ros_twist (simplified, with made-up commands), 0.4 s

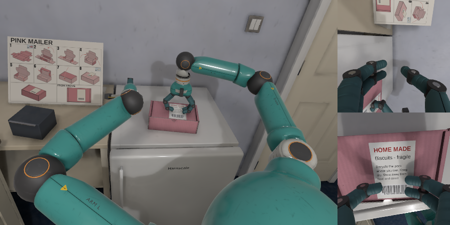R 575 -236 79, 0 -1 -100, -68 -73 1, 37, tips 0 -28 130, 12 27 131, -12 26 131. L 671 -43 183, 78 -49 -38, 29 -26 92, 26, tips 0 22 145, 12 -21 146, -12 -22 147. Base. Camera 18 399 627, 58 -60 -55, -66 -74 11

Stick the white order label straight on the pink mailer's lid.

right_twist: {linear: {x: -0.024, y: 0.024, z: -0.037}, angular: {x: 0.00, y: 0.00, z: 0.00}}
right_gripper: {position: 0.037}
right_thumb: {thumb_x: 0.000, thumb_y: 0.000, thumb_z: 0.000}
right_index: {index_x: 0.000, index_y: 0.000, index_z: 0.000}
right_middle: {middle_x: 0.000, middle_y: 0.000, middle_z: 0.000}
left_twist: {linear: {x: 0.000, y: 0.000, z: 0.001}, angular: {x: 0.00, y: 0.00, z: 0.00}}
left_gripper: {position: 0.026}
left_thumb: {thumb_x: 0.000, thumb_y: 0.000, thumb_z: 0.000}
left_index: {index_x: 0.000, index_y: 0.000, index_z: 0.000}
left_middle: {middle_x: 0.000, middle_y: 0.000, middle_z: 0.000}
cmd_vel: {linear: {x: 0.000, y: 0.000}, angular: {z: 0.000}}
